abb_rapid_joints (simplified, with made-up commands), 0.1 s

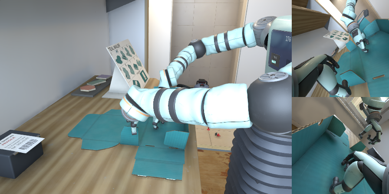R joints 69 39 -80 91 85 -43 10, 479 -11 1, 1 1 -100, 37 93 2, 25, tips 14 13 90, 13 66 91, 5 36 62. L joints 65 57 -70 82 136 -38 -47, 565 141 79, 13 -28 -95, -37 88 -31, 25, tips 14 -13 91, 13 -66 91, 5 -36 63. Torso joints 275. Base. Camera 446 764 416, 11 -93 -35, -99 -12 0
T_ROB_R: MoveAbsJ [69.3,39.4,-79.8,91.1,84.7,-42.6,9.7], v10, fine, tool0;
T_ROB_R: g_MoveTo 25.4;
T_ROB_R: Set_thumb [13.8,13.2,90.5];
T_ROB_R: Set_index [13.1,65.8,91.5];
T_ROB_R: Set_middle [5.1,36.4,62.1];
T_ROB_L: MoveAbsJ [65.2,56.9,-69.6,81.9,135.6,-38.4,-47.4], v10, fine, tool0;
T_ROB_L: g_MoveTo 25.1;
T_ROB_L: Set_thumb [13.7,-13.2,90.7];
T_ROB_L: Set_index [13.2,-65.5,91.0];
T_ROB_L: Set_middle [5.1,-36.3,62.6];
Set_torso [275.3];
Set_base [0.0,0.0,0.0];

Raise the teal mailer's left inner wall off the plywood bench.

T_ROB_R: MoveAbsJ [68.7,38.5,-80.3,89.7,84.7,-42.4,8.8], v60, fine, tool0;
T_ROB_R: g_MoveTo 29.0;
T_ROB_R: Set_thumb [14.8,12.2,91.5];
T_ROB_R: Set_index [12.1,71.4,95.1];
T_ROB_R: Set_middle [5.6,36.7,61.5];
T_ROB_L: MoveAbsJ [59.8,61.6,-65.3,82.8,142.2,-44.3,-54.3], v300, fine, tool0;
T_ROB_L: g_MoveTo 25.3;
T_ROB_L: Set_thumb [13.7,-13.4,90.8];
T_ROB_L: Set_index [13.8,-64.9,91.7];
T_ROB_L: Set_middle [5.0,-36.6,62.6];
Set_base [0.0,0.1,0.0];
